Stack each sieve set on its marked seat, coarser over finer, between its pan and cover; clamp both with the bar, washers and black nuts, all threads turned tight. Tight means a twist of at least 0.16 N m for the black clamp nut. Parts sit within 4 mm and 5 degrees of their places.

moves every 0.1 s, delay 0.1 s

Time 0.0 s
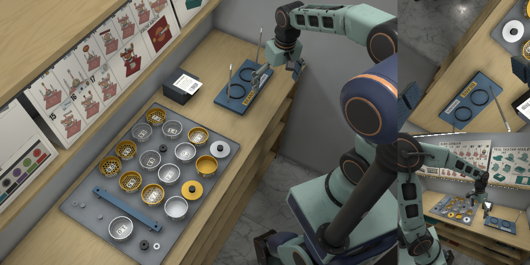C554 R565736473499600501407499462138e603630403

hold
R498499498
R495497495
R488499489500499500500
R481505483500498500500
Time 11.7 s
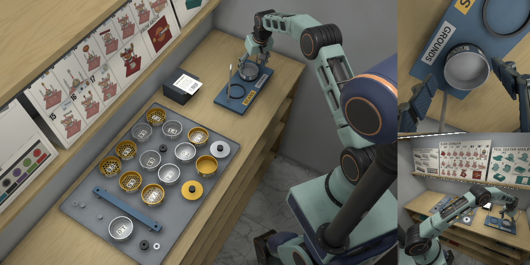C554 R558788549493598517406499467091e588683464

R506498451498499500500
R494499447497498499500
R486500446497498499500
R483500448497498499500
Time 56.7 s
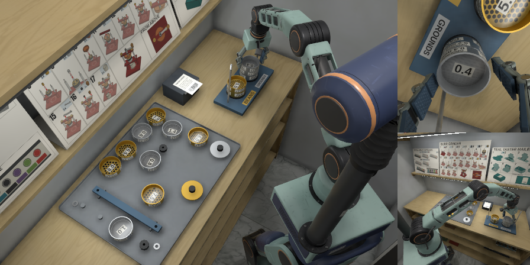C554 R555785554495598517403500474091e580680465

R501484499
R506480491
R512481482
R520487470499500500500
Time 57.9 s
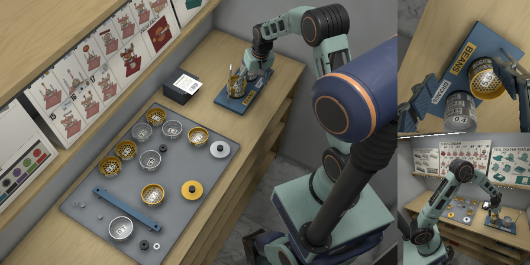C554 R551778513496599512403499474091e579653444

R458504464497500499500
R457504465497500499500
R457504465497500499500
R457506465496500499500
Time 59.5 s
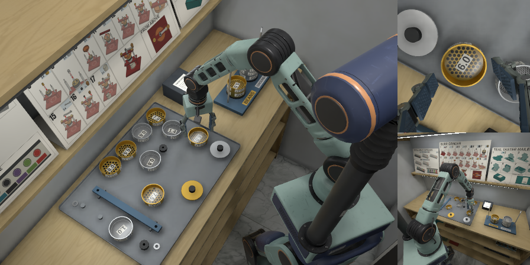C554 R499795470500600501404500473091e546662430

hold
R500506499
R500512498499500500500
R500516498
R501516500
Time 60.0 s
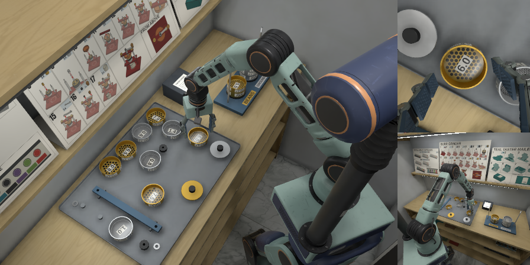C554 R499797470499600500404500473091e546664431

R500513500
R500509500
R500505500
R500502500
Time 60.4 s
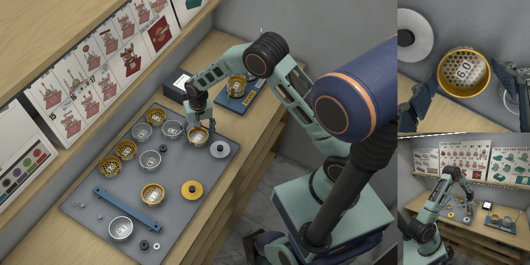C554 R499803470499600500404499473091e544667433

R500501500
R500500500500500500481
hold
R500500500
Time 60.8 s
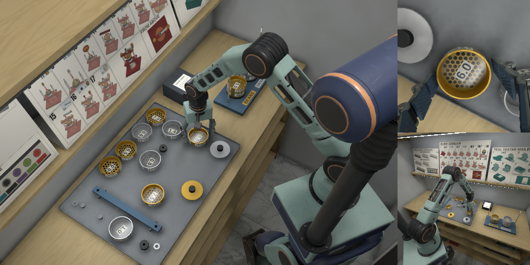C554 R499804470499600500404499473089e544667433

hold
hold
R500500500500500500492
hold
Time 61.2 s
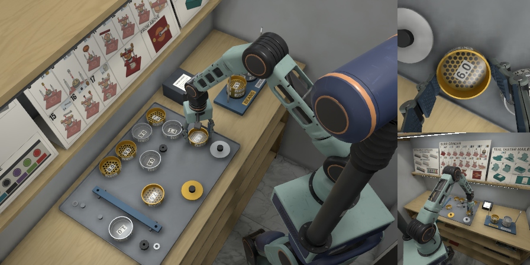C554 R499803470499600500404499473079e544667433

hold
R500494500
R502487500
R510482504500501500500
R521481508500502500500
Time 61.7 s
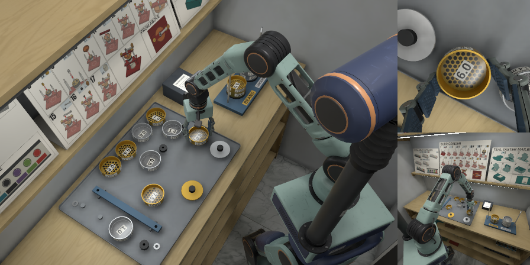C554 R500800470499600500404499473079e545666432

R531481512500506500500
R538481514500511500500
R542481516499515500500
R544481517499517500500
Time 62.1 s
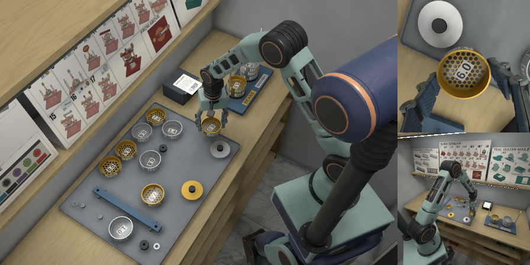C554 R514792475499600500401499485079e553658432

R544483516499518499500
R541485515500518499500
R538486516500518499500
R537485517500519499500
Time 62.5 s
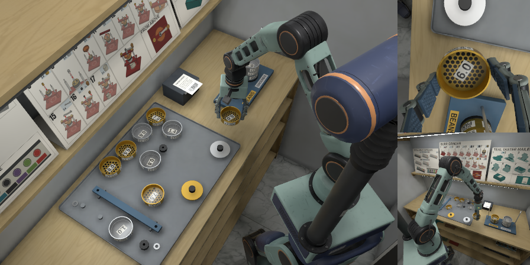C554 R533785483499600500401499512079e563651432

R534486519500518500500
R533486521500518500500
R530486525500518499500
R526486530500518499500
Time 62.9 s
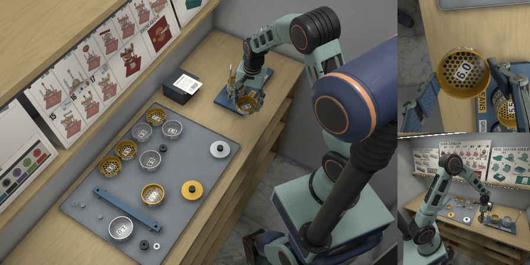C554 R548778492499600500408499540079e570648433

R516489536500518500500
R505491541500518500500
R491495543500518499500
R480499542501517499500
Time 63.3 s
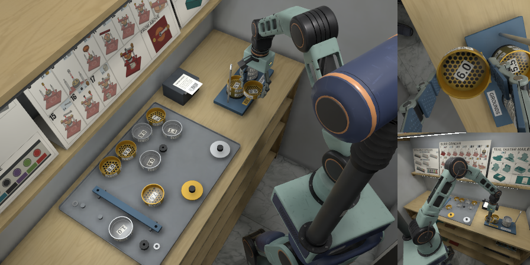C554 R553774508499600499422500563079e571651439

R477502537501514500500
R479502533501511500500
R483503527501507501500
R486506521501504501500
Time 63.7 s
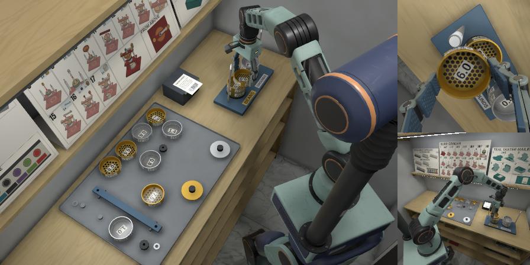C554 R543774523500600499437501577079e564664448

R491507514
R494507508
R497504504
hold
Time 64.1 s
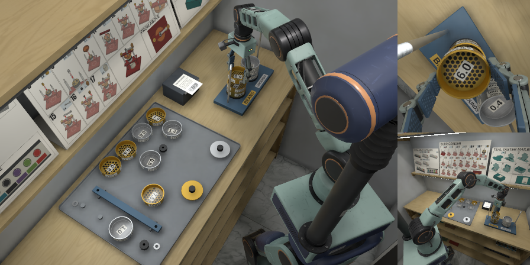C554 R540777529499600499438500579079e563671452

hold
hold
R500505500
R500511500
R499515501500500499500
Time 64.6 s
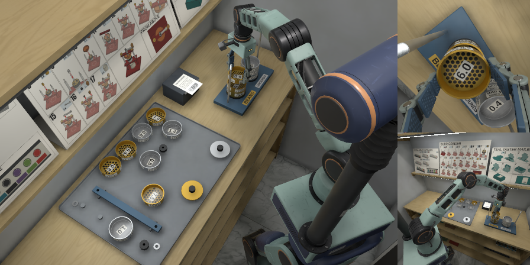C554 R540778529499600500438500579079e562672453

R499515501
R500512500501500500500
R500508499
R500504500
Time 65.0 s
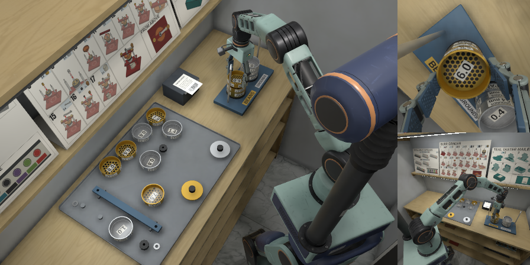C554 R540784529500600500438500579079e561675454

R500502500500500500512
hold
hold
hold
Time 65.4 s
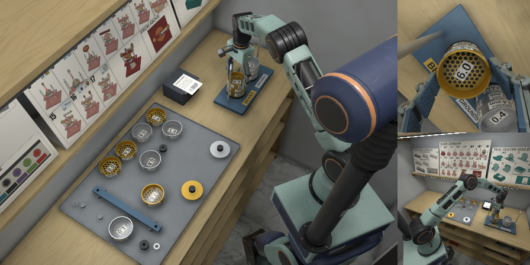C554 R539785529499600500438499579087e561675454

hold
hold
R500493500
R500484500
R501474498
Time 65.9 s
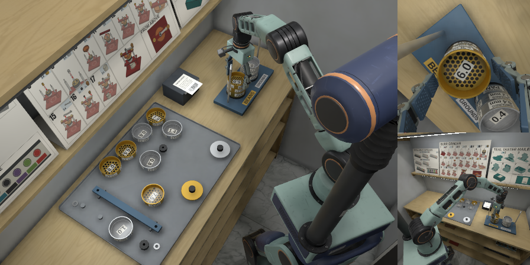C554 R539784529499600500438499579091e561675454

R503468494500499499500
R508464483501497498500
R513464473502495497500
R519471462503493496500
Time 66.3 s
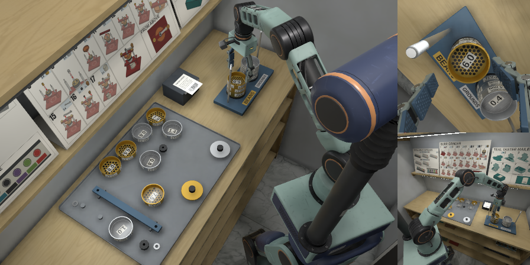C554 R541771526500600501437499577091e563665448

R522481455503491495500
R523491451504491495500
R520497450504491495500
R509502449504490495500
